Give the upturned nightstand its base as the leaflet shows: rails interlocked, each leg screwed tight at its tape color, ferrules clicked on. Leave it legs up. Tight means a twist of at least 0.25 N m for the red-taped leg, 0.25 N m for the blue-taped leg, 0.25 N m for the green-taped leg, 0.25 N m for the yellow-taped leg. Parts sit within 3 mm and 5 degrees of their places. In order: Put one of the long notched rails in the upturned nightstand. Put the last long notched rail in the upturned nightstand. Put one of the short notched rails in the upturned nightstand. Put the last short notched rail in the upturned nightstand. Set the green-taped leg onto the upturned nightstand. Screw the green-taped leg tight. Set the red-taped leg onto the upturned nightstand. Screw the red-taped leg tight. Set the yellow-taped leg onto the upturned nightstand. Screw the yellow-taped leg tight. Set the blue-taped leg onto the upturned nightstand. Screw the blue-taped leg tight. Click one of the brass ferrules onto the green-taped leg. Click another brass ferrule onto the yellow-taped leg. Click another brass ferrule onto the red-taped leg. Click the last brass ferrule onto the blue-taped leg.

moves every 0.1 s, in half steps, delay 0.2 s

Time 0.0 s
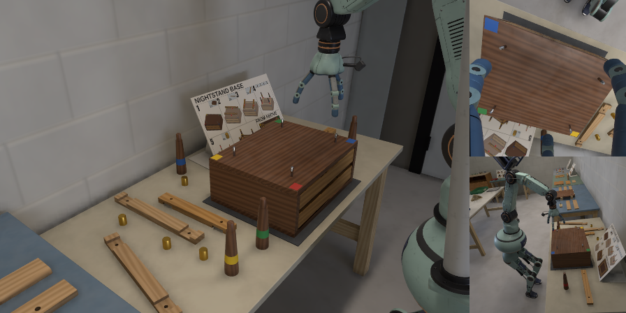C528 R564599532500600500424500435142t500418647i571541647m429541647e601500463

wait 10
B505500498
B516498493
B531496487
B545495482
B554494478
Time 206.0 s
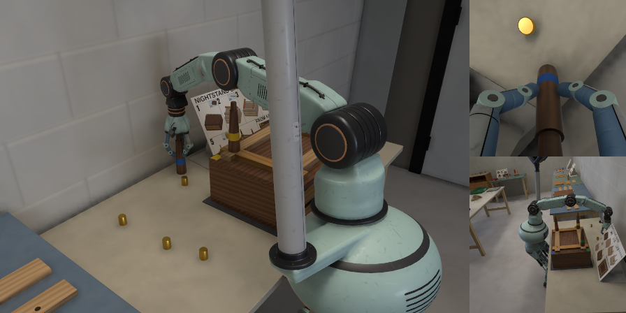C528 R448663579499600501419499559028t500479647i519511647m481512647e500570516

Rt500514494i484491491m516491491
hold
Ri484490491m515490491
Rm516490491
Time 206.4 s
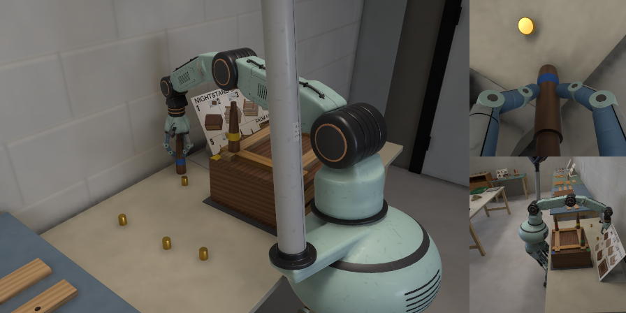C528 R448663579499600501419499559024t500481646i517510646m482511646e500570516

hold
Rt500514493i483490490m517489490
R500488500t500515493i482489490
R500468500m518489490
R500440500t500516492i481489489m518488489
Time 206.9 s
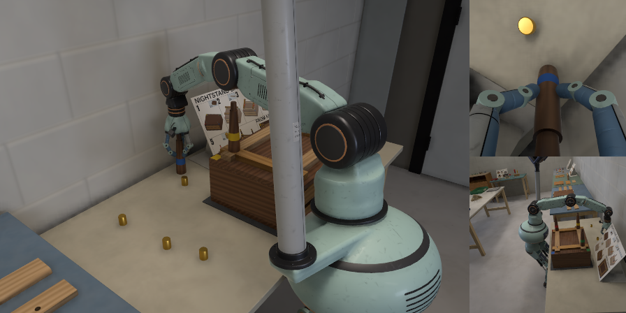C528 R448663579499600501419499559024t500480646i517510646m482511646e500570516

R500414500m519488489
R500412500t500518491i479487487m521487487
R500430500i478487487
R500458500
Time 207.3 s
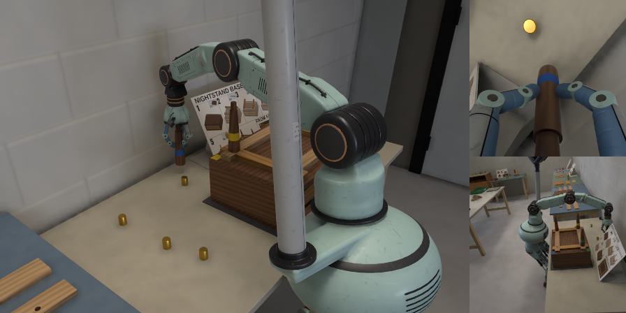C528 R448651579499600501419498559024t500481646i517510646m482511646e501562514

hold
hold
R500500500
hold
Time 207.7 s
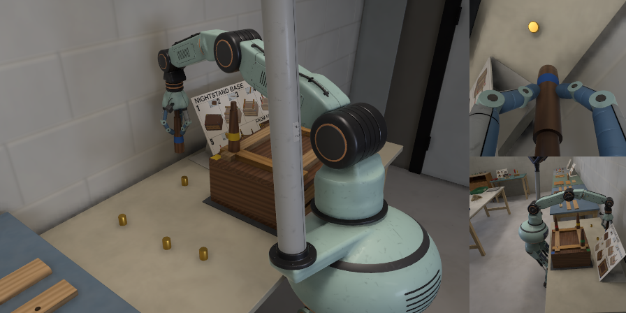C528 R448641579499600501419499559024t500481646i517510646m482511646e502557513

R500488500
R500468500
R501440498i479487487m521486486
R504414498
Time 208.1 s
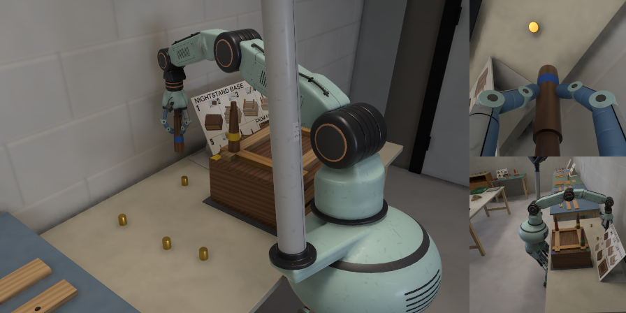C528 R448639579499600501419499559024t500481646i517510646m482511646e502557513

R517402497498494499500
R538404494498486499500
R563422489500480500500
R583444483501472498500
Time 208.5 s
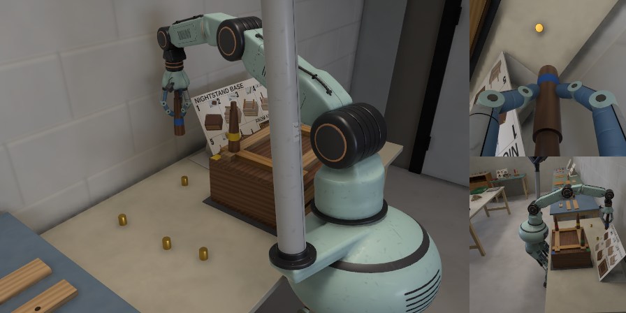C528 R450621579499600501417499556024t500481646i517510646m482510646e504549511

R597468481499466497500
R604484481498464499500
R604494481498464499500
R605496479498462499500
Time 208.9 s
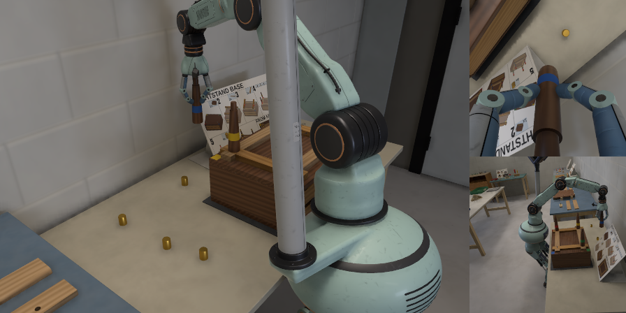C528 R469611576499600501407499537024t500480646i517510646m482510646e515529505

R607496477498462499500
R605496479501464498500
R604498481501464498500
R604498481498464499500
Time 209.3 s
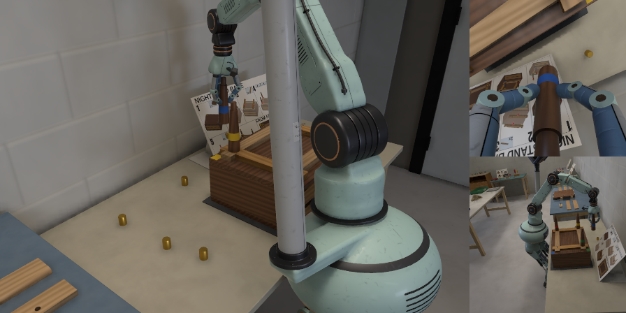C528 R492610571499600501400499510024t500480646i517510646m483510646e527516499

R607496480498462499500
R605496479499462497500
R605496479499464497500
R605496479499464497500
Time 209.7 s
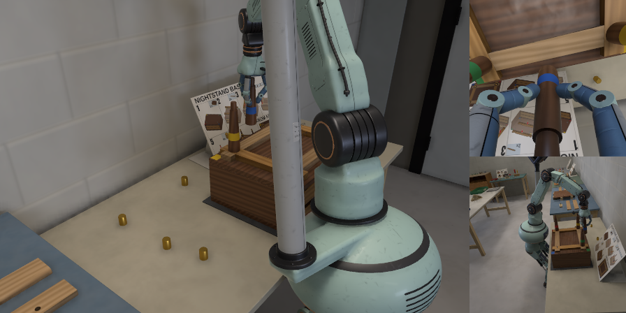C528 R515609567499600501402499482024t500480646i517510646m483510646e537508493

R604498481498464499500
R604498481498462499500
R604496481501462498500
R605498479501462498500
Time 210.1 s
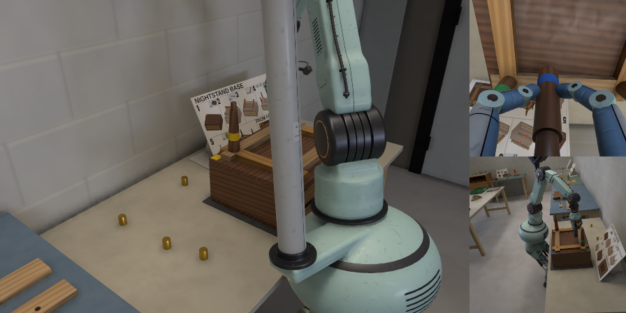C528 R538609563499600501410499456024t500480646i517510646m483510646e545504488

R605498479499464497500
R607498480499464497500
R604498481498462499500
R604496481500462500500
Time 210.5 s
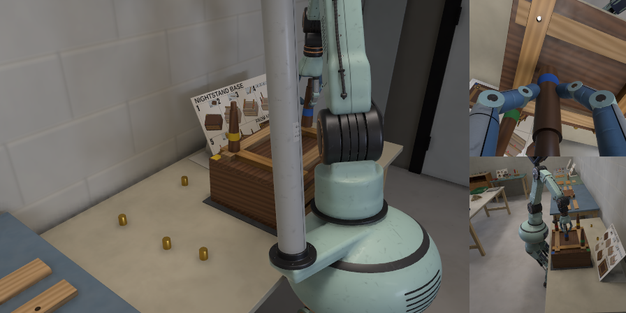C528 R561609559499600501426500433024t500480646i517510646m483510646e552501485

R585506485501470498500
R550520490499482497500
R522524496499492497500
hold
